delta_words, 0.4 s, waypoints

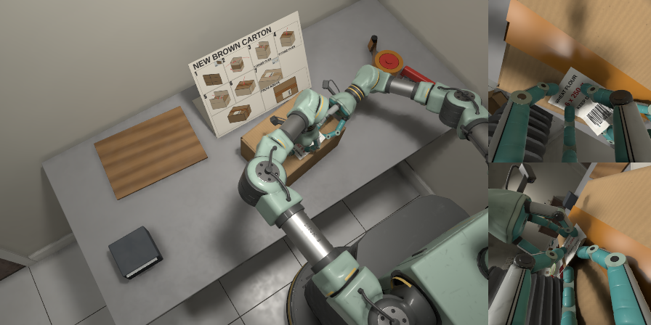R 234 1094 594, -72 26 -64, 19 97 17, 28, tips 0 -19 146, 21 10 146, -21 10 146. L 173 1102 539, 0 100 1, -20 -1 98, 39, tips 0 28 147, 24 -14 147, -23 -14 147. Base. Camera 1252, 0 92 40, 100 0 0

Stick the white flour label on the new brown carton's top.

R right 25 up 9 away 23 tipaway 1 tipright 2 close 1t500500500i499503501m504501500 L down 5 tipaway 0 open 7t500504501i502498501m495498502 B500500500
